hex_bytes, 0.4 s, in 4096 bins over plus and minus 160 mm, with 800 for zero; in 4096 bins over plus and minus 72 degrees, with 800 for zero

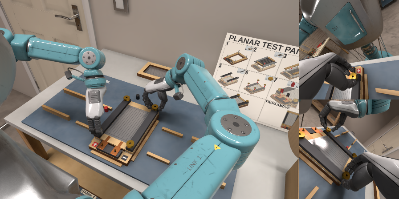R 21 544 568, 0 100 0, -89 0 45, 24, tips 15 26 124, 24 65 125, 6 65 125. L -171 533 457, 0 100 1, -17 -1 99, 20, tips 14 -30 124, 24 -66 125, 7 -64 125. Base. Camera 614, 0 67 74, 100 0 0

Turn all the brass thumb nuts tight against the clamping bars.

8067FA8008037FDB06F9380E8B27E17F47B77EB8007B77E57FE8047D98037FA399AB48088478008007D68008007B9800800800800
